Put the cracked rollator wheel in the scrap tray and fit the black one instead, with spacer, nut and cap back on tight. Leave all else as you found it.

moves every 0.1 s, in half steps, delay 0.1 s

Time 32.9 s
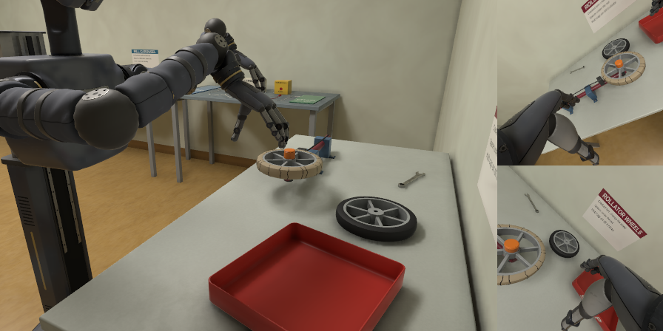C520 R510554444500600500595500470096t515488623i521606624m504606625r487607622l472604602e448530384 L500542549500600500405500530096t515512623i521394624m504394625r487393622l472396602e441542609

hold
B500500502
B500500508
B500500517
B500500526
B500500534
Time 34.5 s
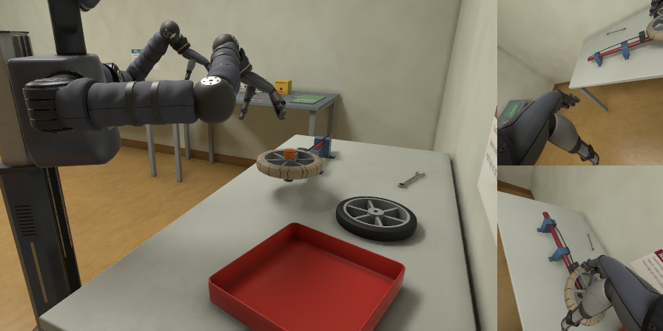C520 R513554513500600500598500519096t515488623i521606624m504606625r487607622l472604602e486529427 L454542601500600500402500481096t515512623i521394624m504394625r487393622l472396602e378543624

B500500581
B500500581
B500500579
B500500577
B500500574
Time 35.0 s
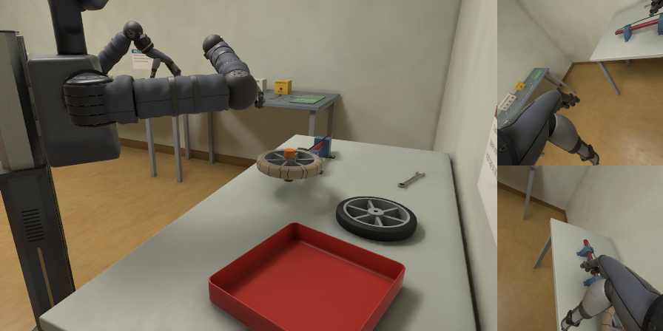C520 R497554553500600500588500548096t515488623i521606624m504606625r487607622l472604602e498529463 L414542619500600500412500452096t515512623i521394624m504394625r487393622l472396602e335543617

B500500570
B500500565
B500500559
L502498498 B500500553
R502500498 B500500547
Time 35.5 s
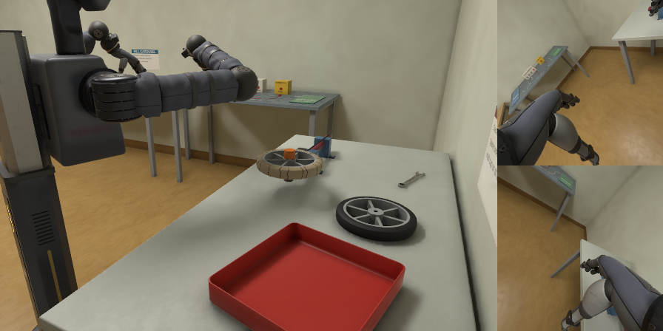C520 R476554581500600500573500569096t515488623i521606624m504606625r487607622l472604602e499529495 L379542624500600500427500432096t515512623i521394624m504394625r487393622l472396602e301543602

B500500540
B500500532
R502500498 L502500500 B500500524
B500500515
R502500498 L504500500 B500500507
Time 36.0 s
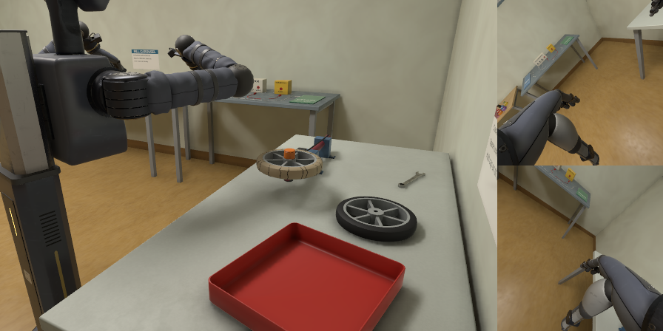C520 R463554593500600500563500578096t515488623i521606624m504606625r487607622l472604602e496529514 L361542623500600500437500422096t515512623i521394624m504394625r487393622l472396602e284543589

B505500502
B517500500
L502500502 B531500500
B543500500
B552500500
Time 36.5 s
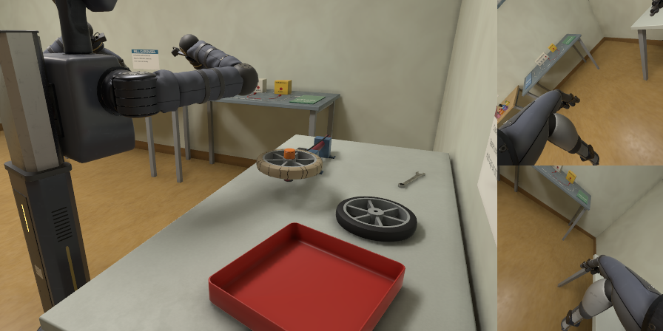C520 R468554600501600500563499578096t515488623i521606624m504606625r487607622l472604602e501529520 L366541629500600500437500422096t515512623i521394624m504394625r487393622l472396602e288542594

R504502502 B557500501
B557500501
B553500501
B545500501
B533500501
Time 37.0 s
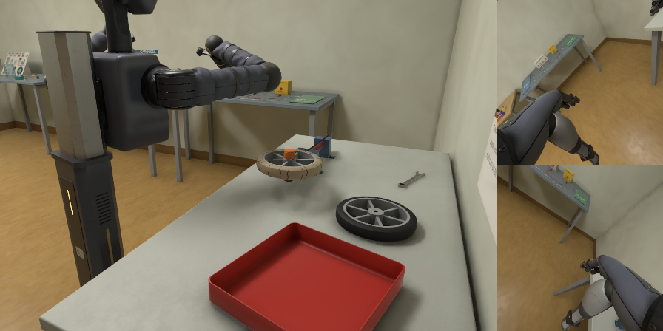C520 R489555627500600500563500578096t515488623i521606624m504606625r487607622l472604602e523530547 L387542656500600500437500422096t515512623i521394624m504394625r487393622l472396602e310542621

B519500500
hold
B500500496
B499500490
B500500483
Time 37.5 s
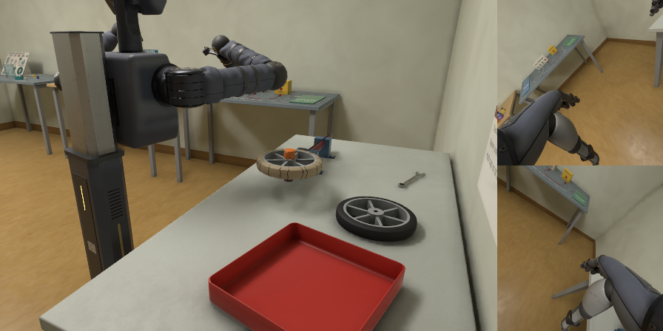C520 R492554629500600500563500578096t515488623i521606624m504606625r487607622l472604602e526530550 L390541659500600500437500422096t515512623i521394624m504394625r487393622l472396602e313542625

B500500477
R504500500 L504500500 B500500472
B500500467
B500500463
L502500500 B500500458
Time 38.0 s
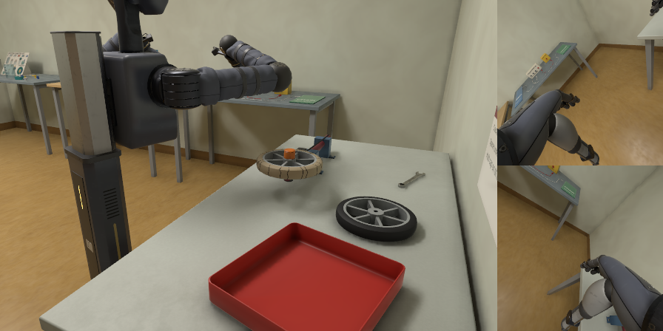C520 R503554620500600500571500571096t515488623i521606624m504606625r487607622l472604602e528529539 L405542660500600500429500429096t515512623i521394624m504394625r487393622l472396602e323542633

B500500452
R502500498 B500500447
B500500443
B500500440
B500500436
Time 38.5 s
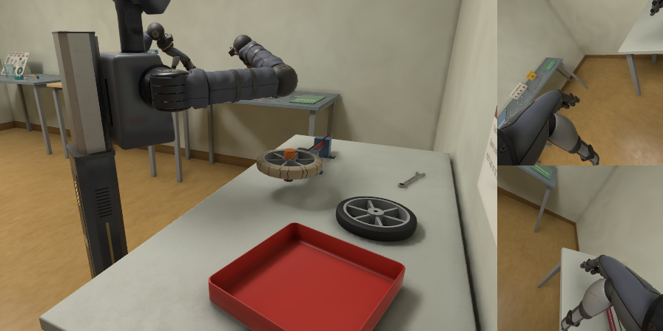C520 R521554598500600500583500555096t515488623i521606624m504606625r487607622l472604602e529529516 L433542657500600500417500445096t515512623i521394624m504394625r487393622l472396602e346542647

L502500500 B500500432
R500500498 B500500428
B500500425
B500500423
B500500421
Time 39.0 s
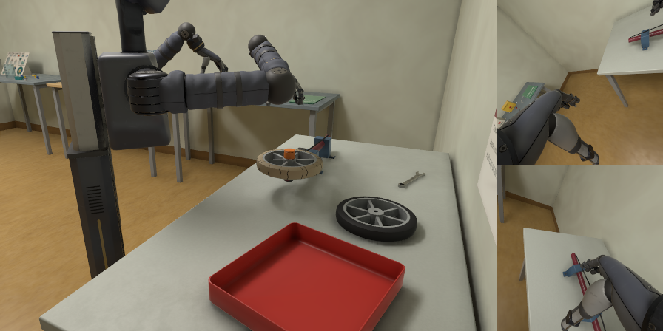C520 R538554564500600500595500531096t515488623i521606624m504606625r487607622l472604602e524529483 L469542645500600500405500469096t515512623i521394624m504394625r487393622l472396602e381541658

B500500420
B500500418
B500500417
B500500416
B500500416
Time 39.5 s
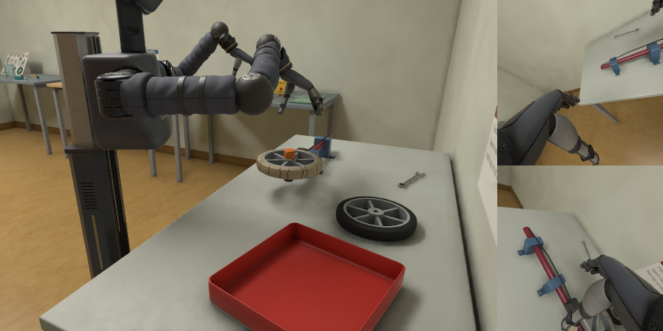C520 R545554521500600500600500500096t515488623i521606624m504606625r487607622l472604602e506529448 L505542619500600500400500501096t515512623i521394624m504394625r487393622l472396602e425541659

B500500416
B500500416
B500500417
B500500419
B500500421
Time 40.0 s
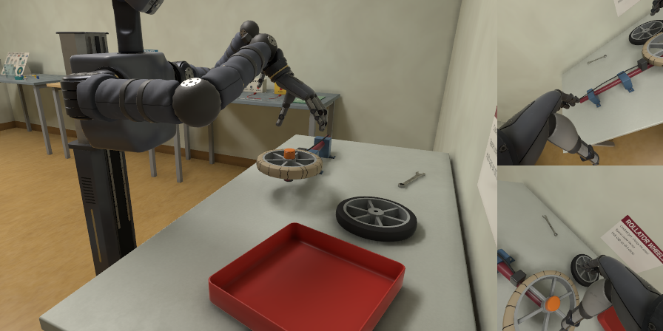C520 R538554477500600500595500468096t515488623i521606624m504606625r487607622l472604602e478529420 L531542583500600500405500532096t515512623i521394624m504394625r487393622l472396602e468541646

B500500423
B500500425
B500500428
B500500432
B500500436
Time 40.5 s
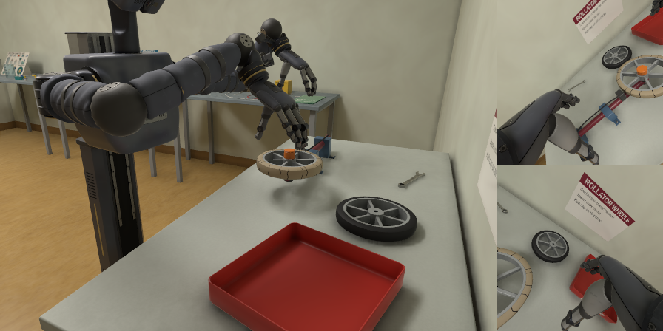C520 R520554441500600500581500442096t515488623i521606624m504606625r487607622l472604602e446529404 L544542544500600500419500558096t515512623i521394624m504394625r487393622l472396602e502541622

B500500439
B500500443
B500500447
R500500502 B500500452
L498500502 B500500457
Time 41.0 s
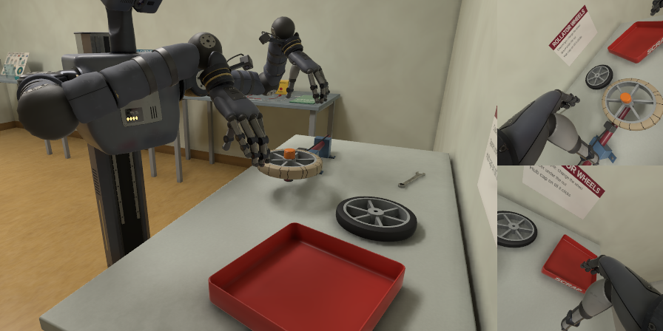C520 R500554418500600500567500425096t515488623i521606624m504606625r487607622l472604602e418529398 L546542513500600500434500575096t515512623i521394624m504394625r487393622l472396602e523541598

B500500463
B500500468
B500500473
R502500500 B500500478
L500500502 B500500484
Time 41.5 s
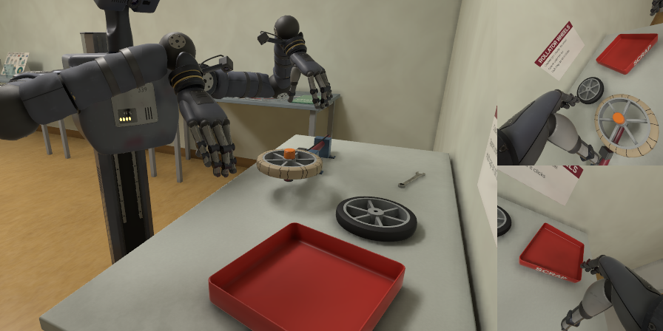C520 R485554406500600500556500417096t515488623i521606624m504606625r487607622l472604602e399529397 L543542494500600500444500583096t515512623i521394624m504394625r487393622l472396602e534542579

R502500502 L502500504 B500500490
hold
hold
hold
hold
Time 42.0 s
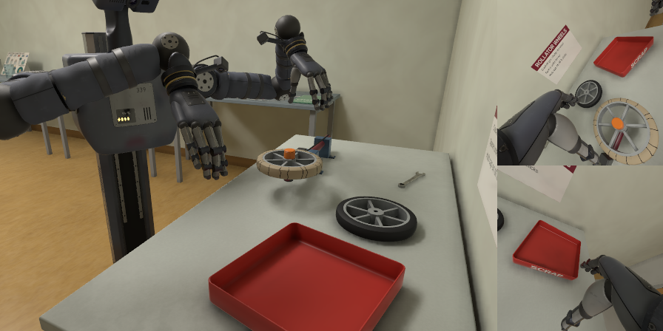C520 R483554405500600500554500416096t515488623i521606624m504606625r487607622l472604602e397529398 L543542493500600500446500584096t515512623i521394624m504394625r487393622l472396602e535542576

hold
R500500502
R502502506504500498500
R506506510508500494500e494502498
R507510516514502493500e494498498
R509512524520504491500e492494498
R510514533527504489500e492494498
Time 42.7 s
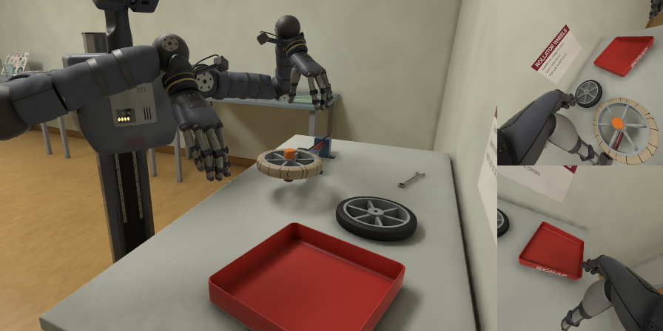C520 R485556408503600506554503416096t515488623i521606624m504606625r487607622l472604602e397530397 L543542493500600500446500584096t515512623i521394624m504394625r487393622l472396602e535542576

R512512541533506488500e492496498
R514512547539510486500e488500495
R514512553545514486500e486496495
R511508559553516486500e484494495
R511502563559520487500e484496495
